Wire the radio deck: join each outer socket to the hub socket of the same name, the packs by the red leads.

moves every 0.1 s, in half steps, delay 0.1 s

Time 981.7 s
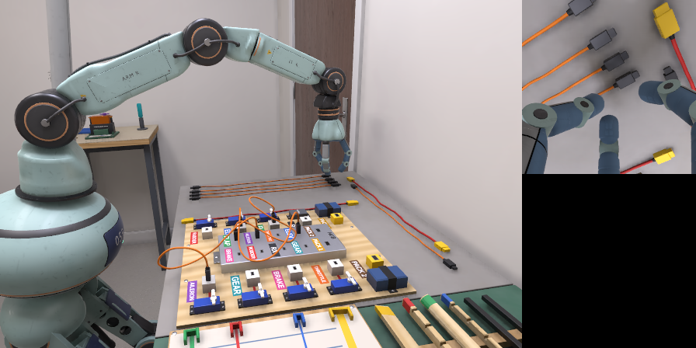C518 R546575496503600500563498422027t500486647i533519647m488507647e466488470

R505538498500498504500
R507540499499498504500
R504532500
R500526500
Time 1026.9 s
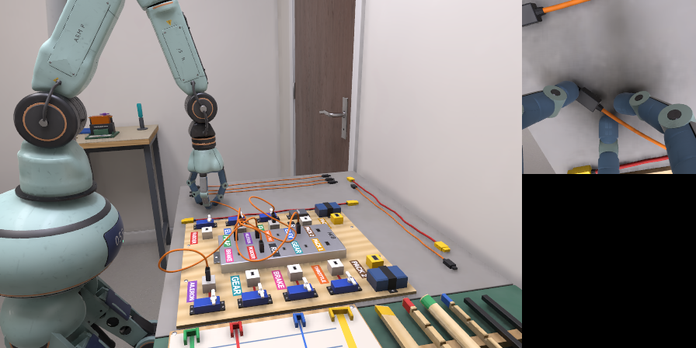C518 R462587466500600500583500444027t500462646i512507647m488506647e430444456

Rt500502501
Rt500503501
Rt500503500i493497500m507498500
Rt500503499i490494499m511495499
Rt500503498
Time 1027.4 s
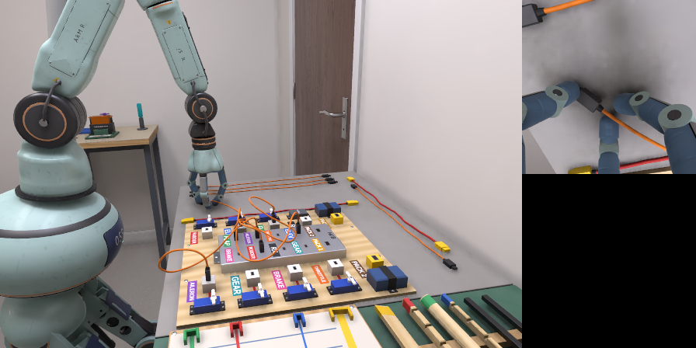C518 R462586466500600500583500444026t500463647i511507647m489507647e430444456

Rt500502498i489493497m510494498
Rt500500498
Rt500499499i493497496m506497497
Rt500499500i497500496m501500497
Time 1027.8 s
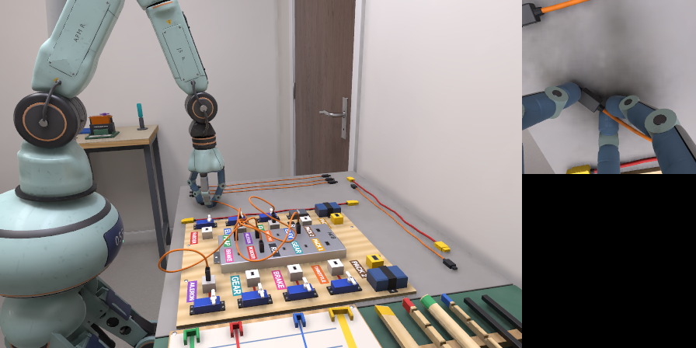C518 R462586466500600500583500444016t500464645i506502648m495502648e430444456

Rt500499502i500502498m499501498
Ri501502499m499502499
Rt500501503m499501500
Rt500502502
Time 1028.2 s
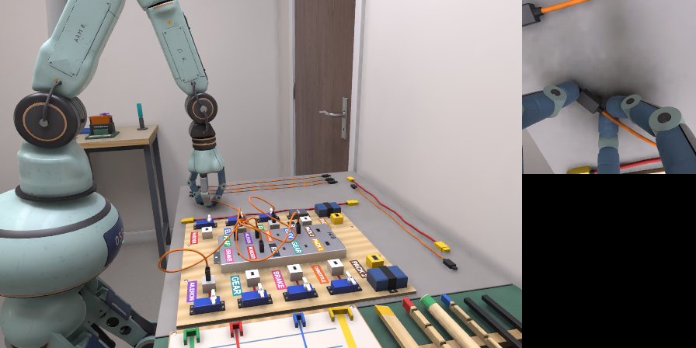C518 R462587466500600500583500444019t500463646i507503646m494503646e430444456

hold
Rt500501500
R501502498500500500500t500499498
R501492496503500508500t500498497
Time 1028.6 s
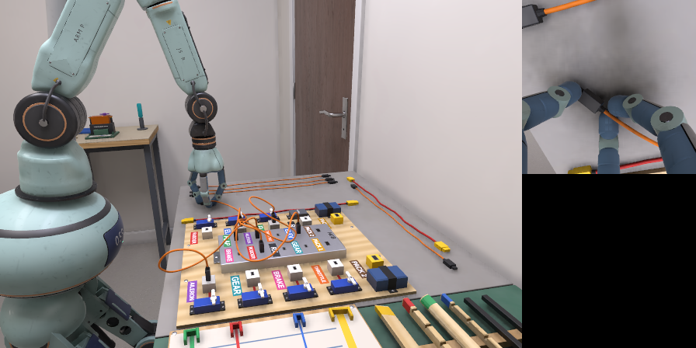C518 R462586466500600501583501444019t500464648i508503647m493504647e430444456

R504480495510502517500t500497496
R507472492523504533500t500498499
R509472493533504546500t500499501
R510474496533504546500
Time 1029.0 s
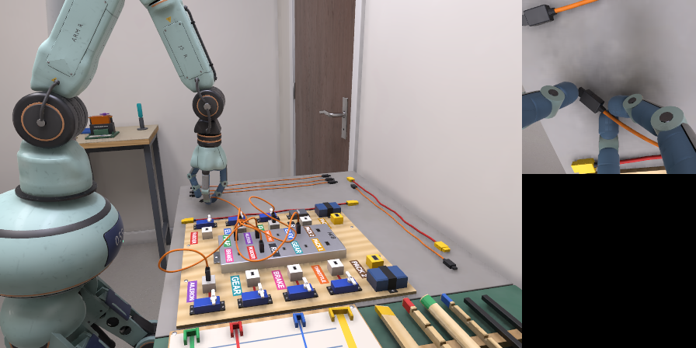C518 R462583465486599509581517444021t500462644i508504647m493504647e431444453

R508480497528504537500t500501502
R503488497517502522500t500501501
hold
hold
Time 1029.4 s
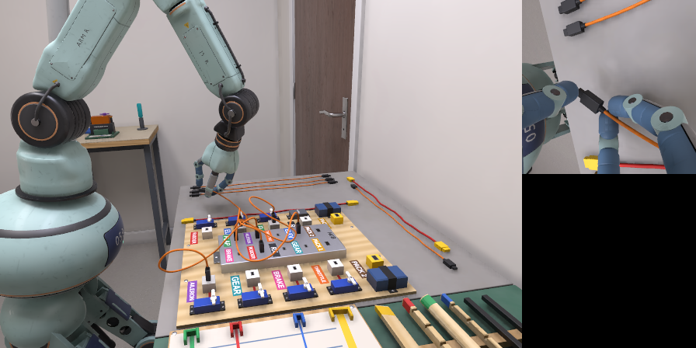C518 R463578465461588529571548449020t500462647i508504647m493504647e440450447

hold
hold
hold
R500502500
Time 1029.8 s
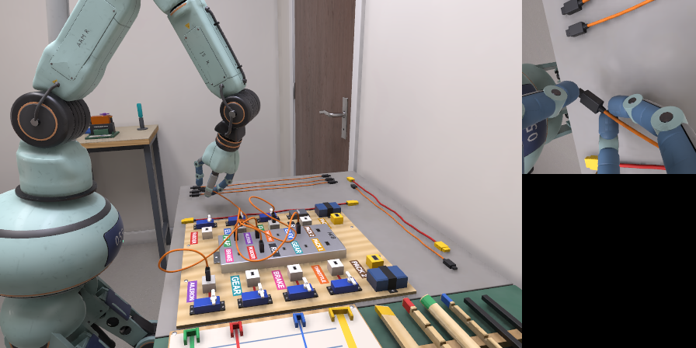C518 R463578465461587529571549449020t500462647i508504647m493504647e440450447

hold
hold
hold
Rt500518501
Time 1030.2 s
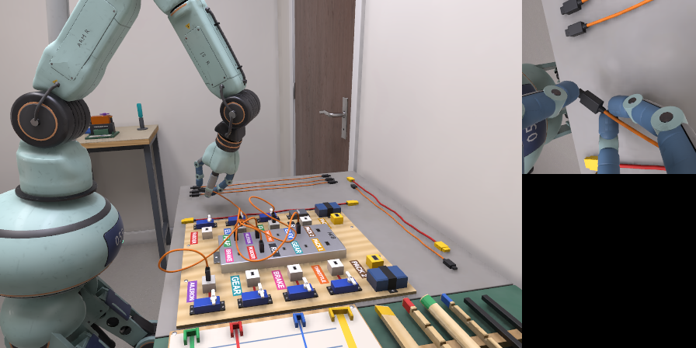C518 R463578465461587529571548449020t500462647i507504647m493504647e441451447

Rt500513504
Rt500515502
Rt500518498
Rt500516497
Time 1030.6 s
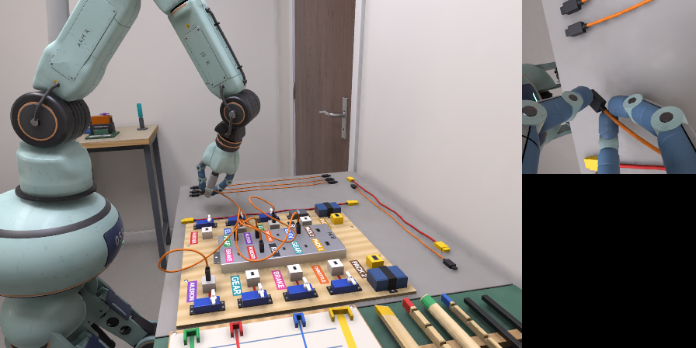C518 R463578465461587529571548449011t500476650i508504647m493504647e441451447

Rt500513497
Rt500513496
Rt500514494i499500500m501498499
Rt500513494m502496498
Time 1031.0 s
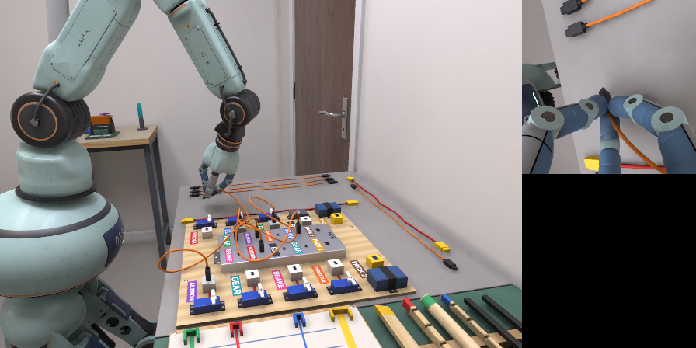C518 R463578465461587529571548449002t500492647i507504647m492506647e441451447

Rt500510495i498499500m503493498
Rt500507495i498497500m504490497
Rt500505495i498496499m504487496
R501496498
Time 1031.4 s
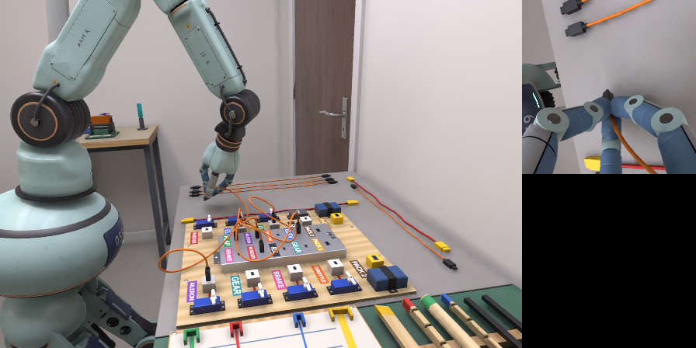C518 R463578465461587529571548449001t500494647i507505647m492507647e441451447

R502470490500496496500
R502440479499488491500
R502420464500480485500
R506414448500470478500
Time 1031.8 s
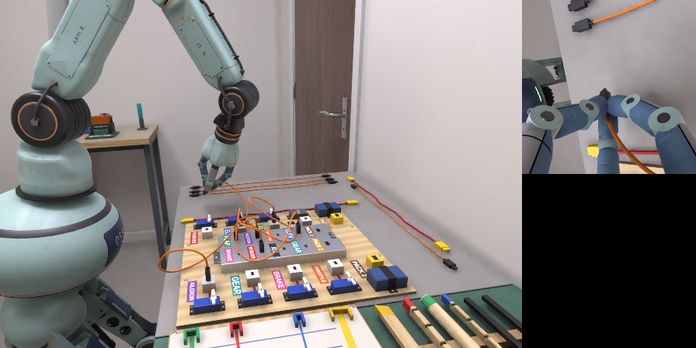C518 R463572463463589527575546452001t500491646i507502647m492504647e435446447

R509424428499460471500
R511444414496450466500
R509478407493444465500
R512508401488440465500
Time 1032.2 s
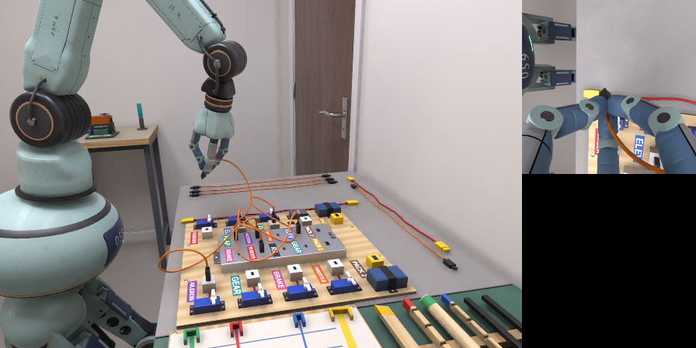C518 R465556448476595518593528475001t500491646i507502647m492503647e417437444

R510540405485442468500
R509560418485448472500
R506566442488464482500
R503562465491478490500
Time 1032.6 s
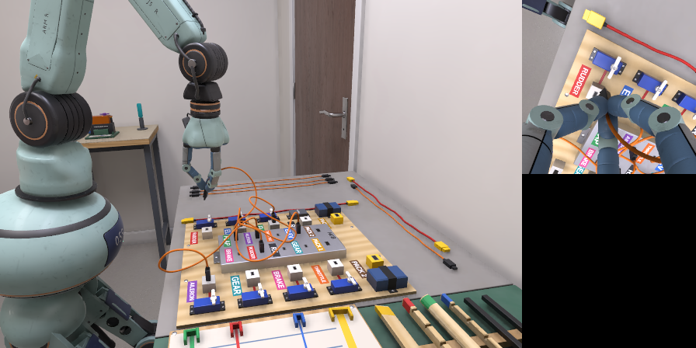C518 R468562428495600504599504515001t500491646i507502647m492503647e415436442

R502538486496490494500
hold
hold
hold
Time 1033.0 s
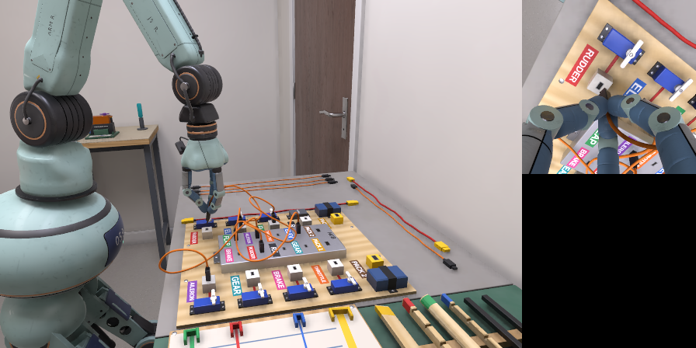C518 R469571423500600501597500525001t500491646i507502647m492503647e420439440

hold
hold
hold
hold
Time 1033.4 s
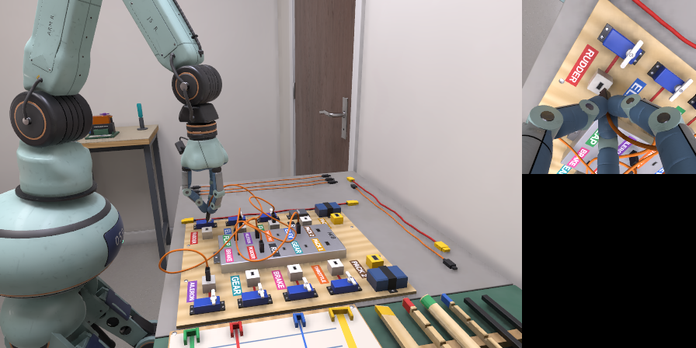C518 R469571423500600500597500525001t500491646i507502647m492503647e420439440

R501502503500486500500
R504504506500472500500
R504502506500470500500
R504502506500472500500
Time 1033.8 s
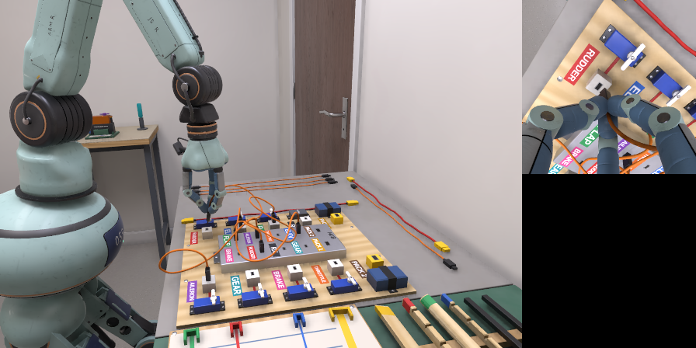C518 R469571424500600500594500534001t500491646i507502647m492503647e421439440

R503500503500482500500
hold
R500500500
hold
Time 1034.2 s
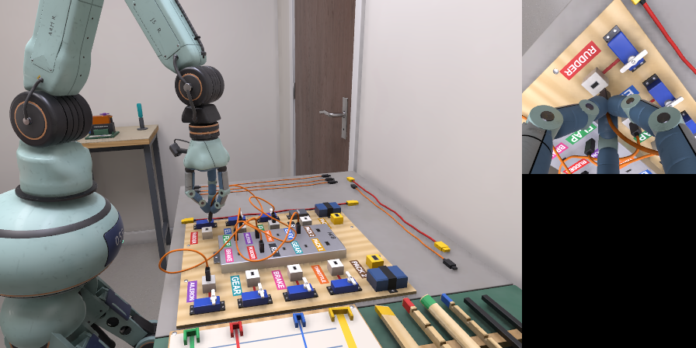C518 R470571424500600500588500547001t500491646i507502647m492503647e421439440

R498502499
R491506494
R487512490
R491512490
R498510495
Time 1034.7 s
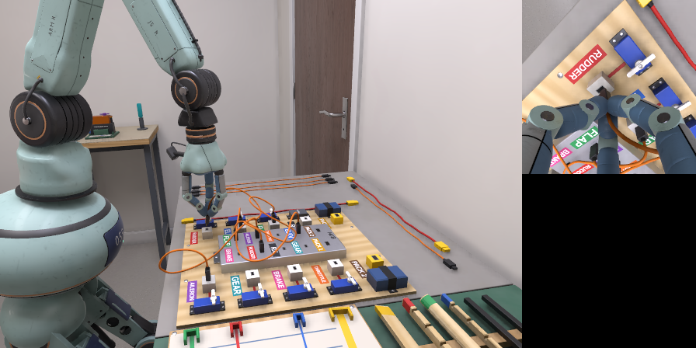C518 R468573423500600501589500546001t500491646i507502647m492503647e422439440

R501508496
R503506499
R503508499
R501508498
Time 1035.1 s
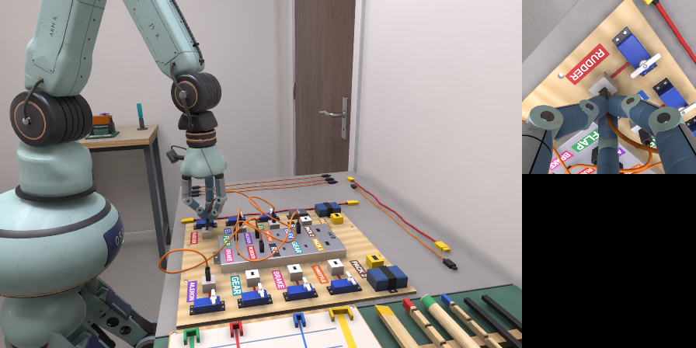C518 R468575422500600501589500546001t500491646i507502647m492503647e423440439

R501506498t500501501i500502500m501501500
Rt500502501i500504500m502501499
Rt500503500i501504499m502501498
Rt500503500i500503499m503499497
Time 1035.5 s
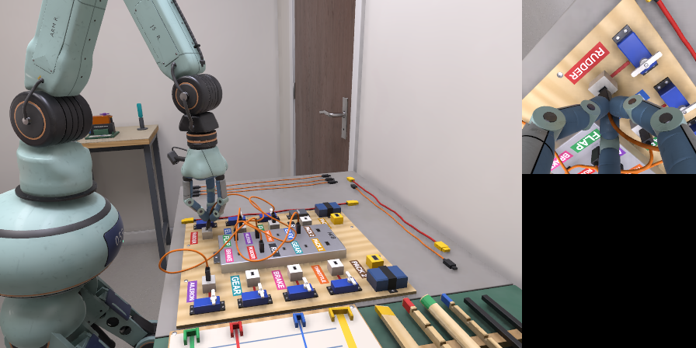C518 R469575422500600500589500546001t500493647i507505647m492506648e424440438

Rt500501500i500501499m502498498
Rt500499500i500498500m501497499
Rt500497500
Rt500495501
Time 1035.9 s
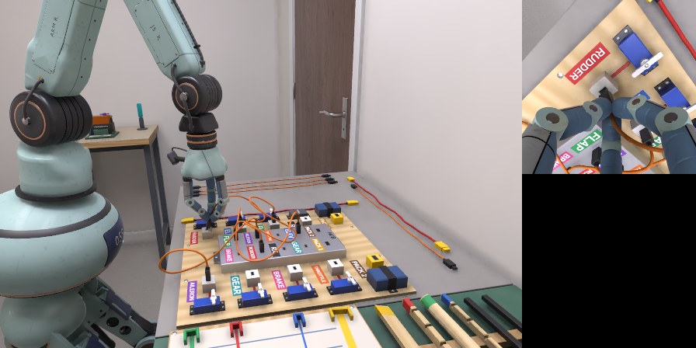C518 R469575422500600500589500546002t500494646i508506646m492508647e424440438

Rt500494501i499498500
Rt500494502i499497501
R496502499t500497502i498497501
R491500496t500502500i498497500m503497499
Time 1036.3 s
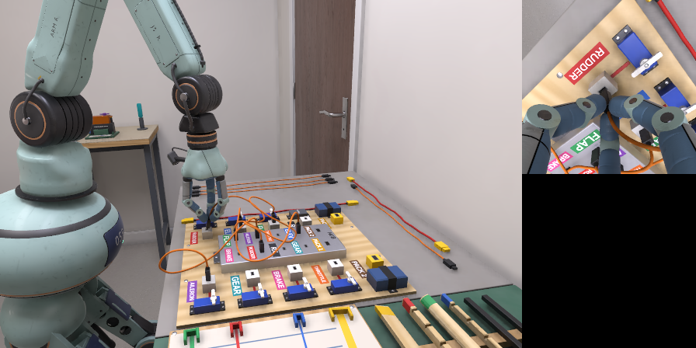C518 R469575422500600500589500546005t500487648i507504647m492505647e424441438

R488500497500502500500t500504499m504496499
R490502498i498498499m506495499
R493504497499512502500t500506497i499500498m507496498
R497506497499530502500t500509496i499501498m508497497
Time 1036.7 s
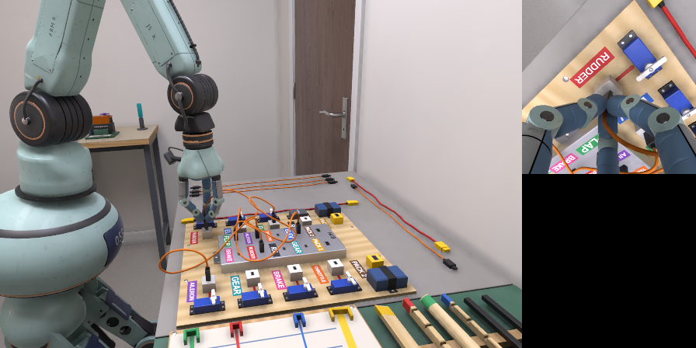C518 R467575422500600500589500545002t500488648i507502647m492503648e423440438

R499506497500522500500
R500508500500488500500t500504499i499502501m500500499
R501508503500462500500t500504498i498502501m500499497
R500510504500454500500t500505498i497502501m499498497
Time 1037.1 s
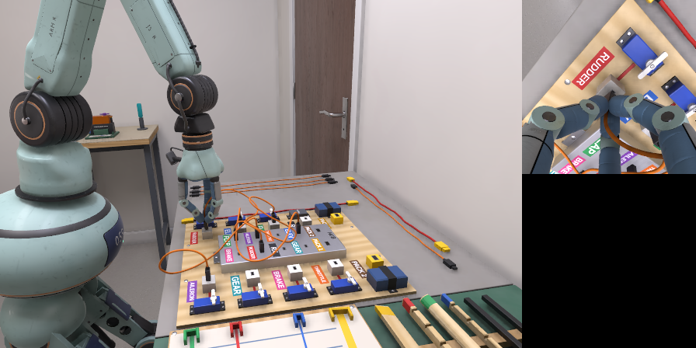C518 R467576421500600500590500543002t500491647i508504647m493505647e423440438

R500510504500472500500t500506497i497501500m500496496
R499512502500506500500i497500500m502494497
R500514500500522500500i498497499m504493498
R500516500499518502500
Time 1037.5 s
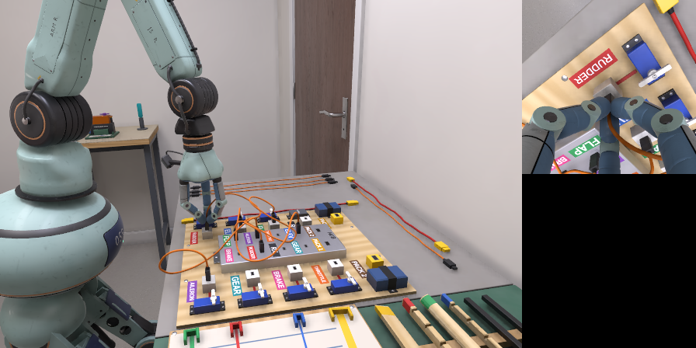C518 R467577422501600500586499552002t500493646i507506647m491506645e424441438

R498520499499510502500t500499501i500497499m504496502
R498522499t500499501i500496498m508494500
R499522497502502501500m509493499
R498518499i498496498m508492499
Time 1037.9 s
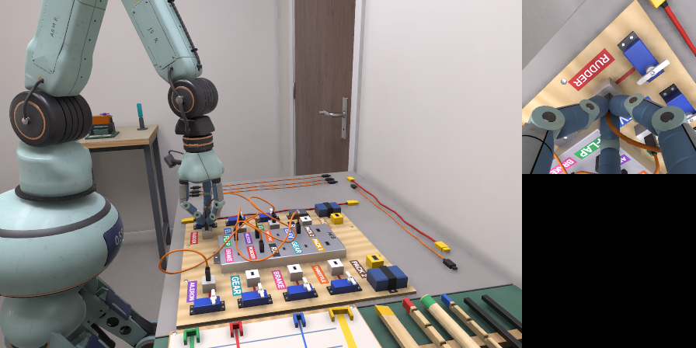C518 R467577422501600499589500546002t500491647i508504647m493505647e424441438

R498510499t500502499i496497498m507491498
R496500499t500504498i493498498m506491496
R496490499
R496482499t500504498i498504501m493502499
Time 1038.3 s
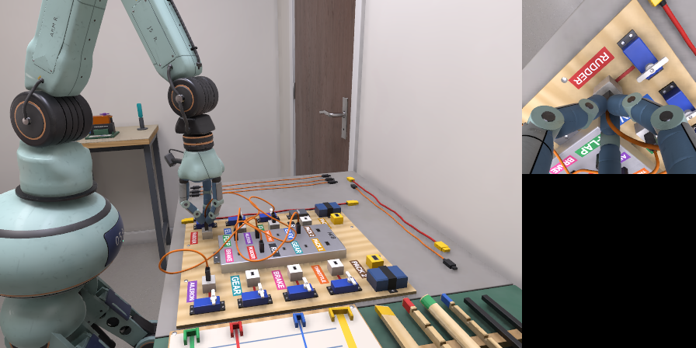C518 R467576422501600500589499546001t500490648i508502646m495504649e424440438

R498476499i498503500m489504500
R500474500t500503499i500501500m490505500
R502482501t500501500m500501499
Rm506498498
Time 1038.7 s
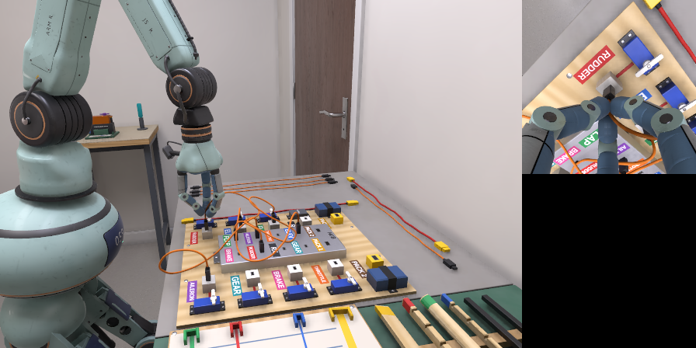C518 R467571422500600500589500546006t500492646i507505647m486507648e420439439

Rm507497499
hold
hold
hold
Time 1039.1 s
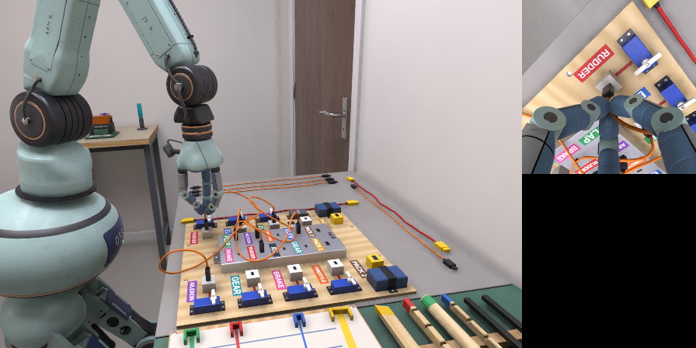C518 R467571422500600500589500546002t500492647i508505647m491505647e419438440

hold
Rt500487498i509505499m491505499
Rt500485500
Rt500479503i513507502m487507502
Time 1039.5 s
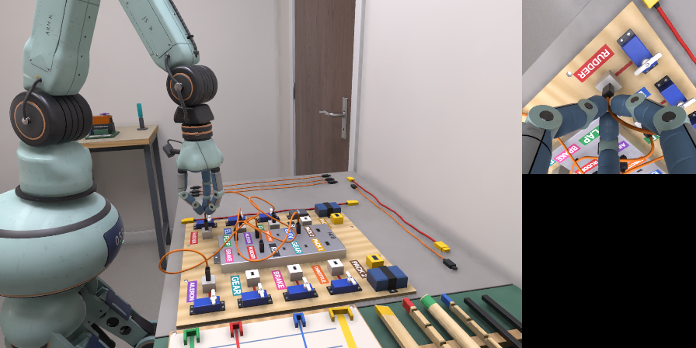C518 R467571422500600500589500546010t500486646i511506647m489506647e419438440

Rt500473503i516509503m484509503
Rt500473502i517510503m483510503
Rt500475499i516509501m484509501
Rt500479497i515509500m484509500
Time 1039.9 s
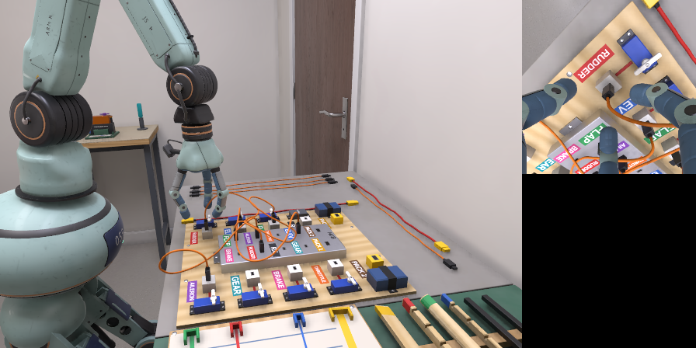C518 R467571422500600500589500546057t500456649i528516649m471516649e419438440

Ri515509499m485509499
Ri515509498m485509498
Ri514509497m486508497
Rt500499500i510506498
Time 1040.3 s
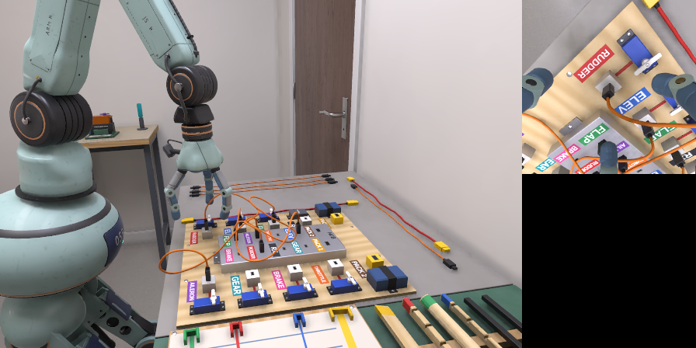C518 R467571422500600500589500546095t500439646i546526648m454526648e419438440

hold
R500496500
R500472500
R501446498
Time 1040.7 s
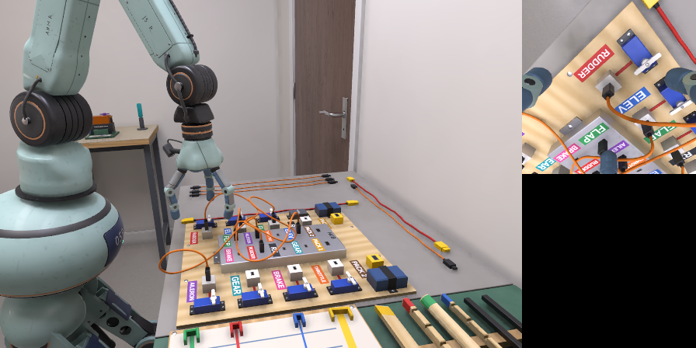C518 R467570422500600500589500546107t500438647i553531647m447530646e419438440

R500418500
R500400500
R501392498
R501398498
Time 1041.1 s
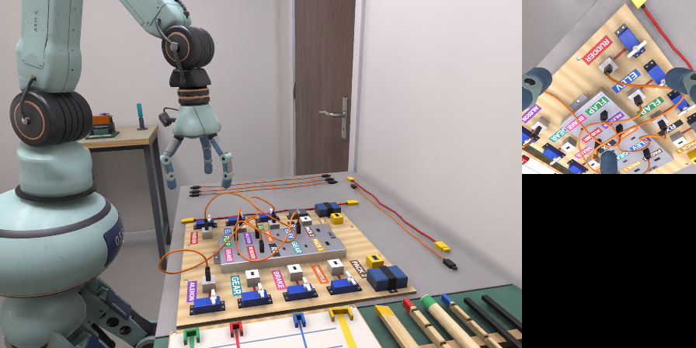C518 R467551422501600500589499546107t500438647i553531647m447531646e406434444

R502418501
R502444501
R500470500
hold
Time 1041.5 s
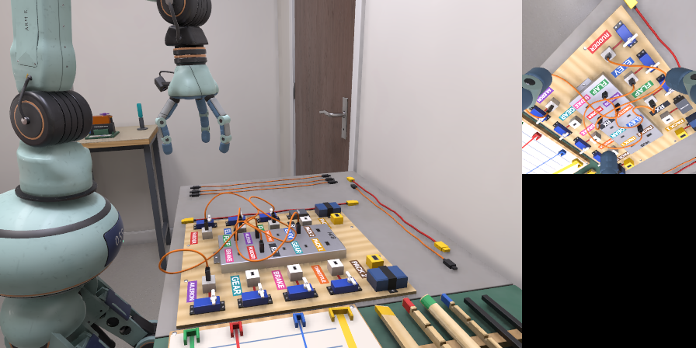C518 R467535422501600500589499546107t500438647i553531647m447531646e395432447

hold
hold
R523506522500510500500t500515500i490494500m511494500
R548512547500522500500t500516500
R566518565500530500500t500513500i490494500m511494500
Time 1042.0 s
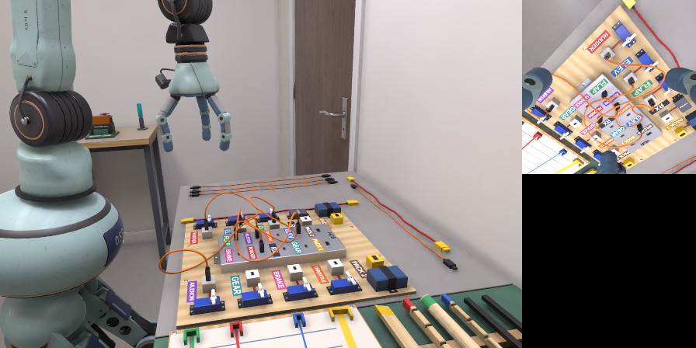C518 R468535423500600500590500543103t500441647i552530647m448530646e396432447

R574520573501536498500t500504500i490494500m511494500
R575520576501538498500i490494500m511494500
R574520577503536499500t500503500i491495500
R574520577503536499500t500504500i495497500m504498500
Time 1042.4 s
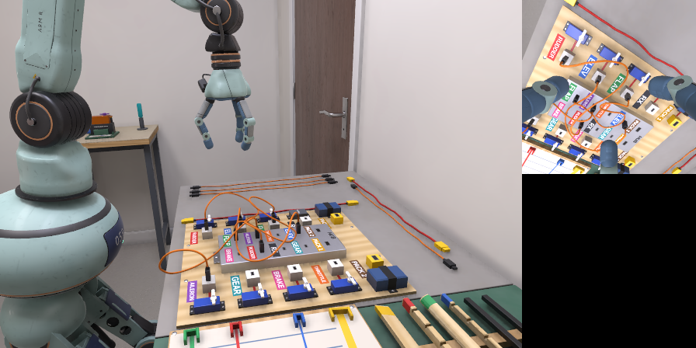C518 R483539438500600499598500519074t500453647i539522647m462522646e408434446

R576520578503538497500t500505500i497498500m502499500
R575522576501536496500t500505500
R575526576501536498500t500505500m501499500
R573530575503536499500t500503499i495497498m504498499
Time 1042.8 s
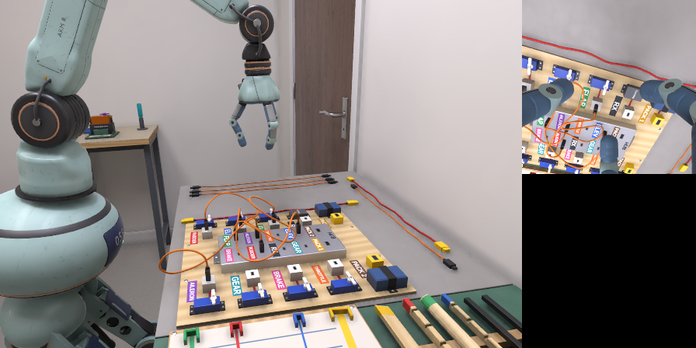C518 R499544455501600500600499491063t500458647i533519647m467519646e423440449

R573534575503536497500t500510498i486492496m514492497
R572538572501534496500t500502500i500501500m500500501
R572542572501534498500i504502501m497502501
R571544570503534499500
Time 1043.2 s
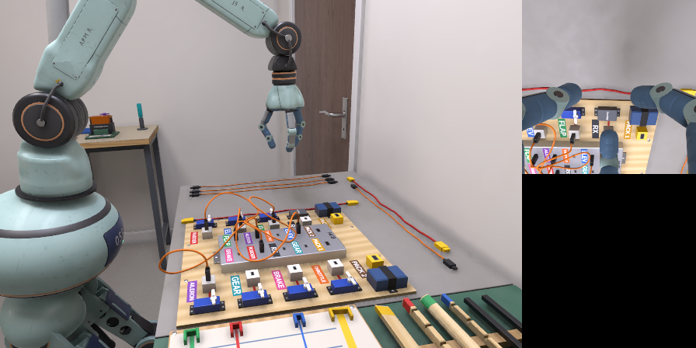C518 R515551472501600500594499465046t500466646i525514645m474515645e439450456

R571544570503534497500
R571546570501534496500t500499500
R569546569501534498500
R567552568501532498500
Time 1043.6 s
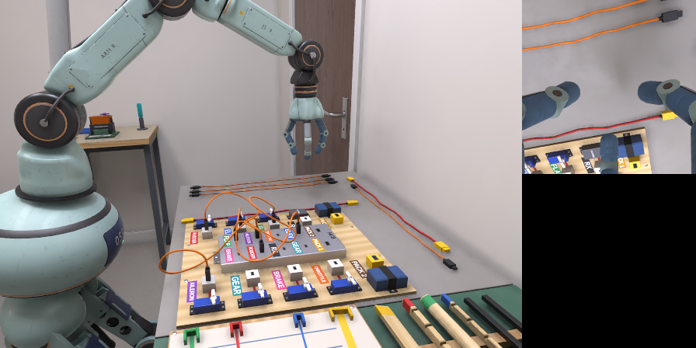C518 R530560487501600500582499443058t500463647i532518646m468519647e453465464

R563556562503530497500
R550558548503524497500
R531550530501516498500
R516532515
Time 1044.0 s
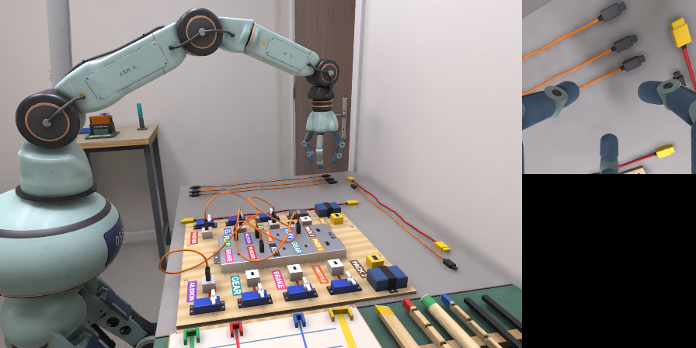C518 R543571501502600500567499426059t500463647i532518646m468519647e464485472

hold
hold
hold
Rt500510500m509495500
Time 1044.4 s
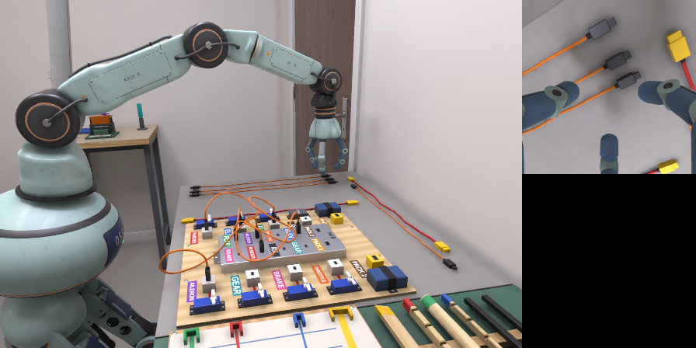C518 R545575502502600500565499424059t500463647i532518646m468519647e465489473

Rt500517501m510494502
Rt500517501m510494502
Rt500516499m511493500
Rt500510499m512493498
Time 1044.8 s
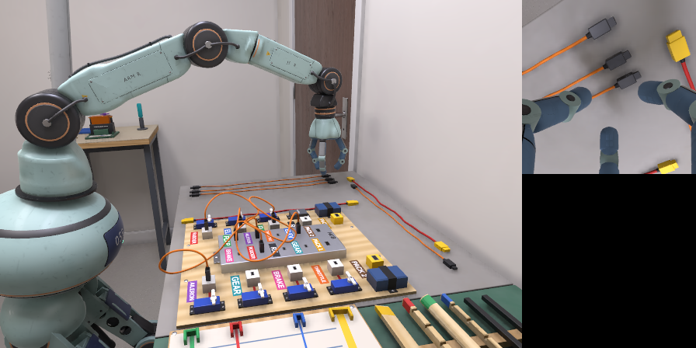C518 R545575502502600500565499424043t500477647i532518646m476514648e465489473

Rm510494498
hold
hold
hold
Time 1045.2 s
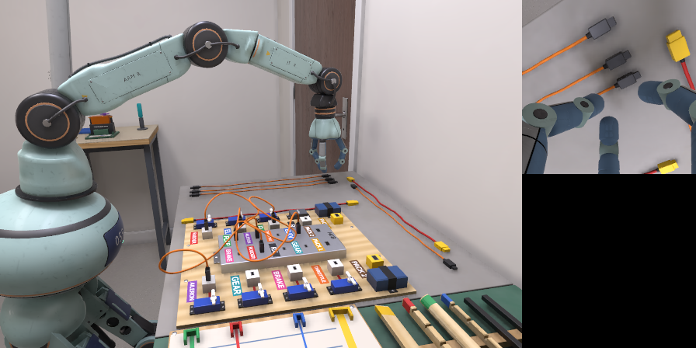C518 R545575502503600500565499424028t500487646i532518646m487507647e465489473

R504518500499502502500
R507536499500504504500
R505542498
R503534499499502502500
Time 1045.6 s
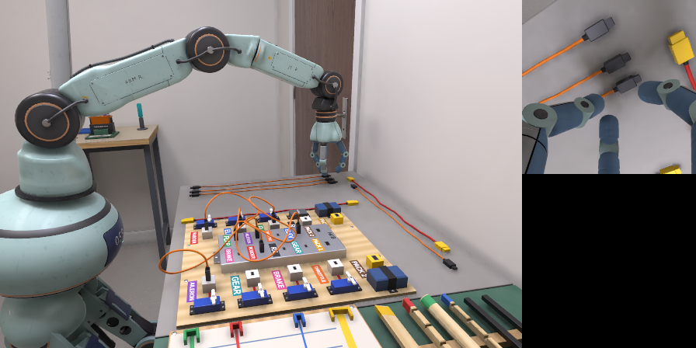C518 R546579502501600500564500423027t500487646i532518646m488507646e467493473

R501526498
R500522500
hold
R500504500
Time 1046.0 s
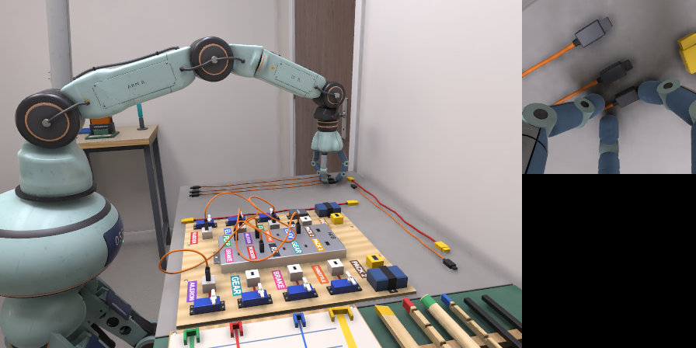C518 R546585502500600500563500423027t500487646i533519646m488507646e468498474

Ri499501501
hold
Rt500505500m505497500
hold
hold
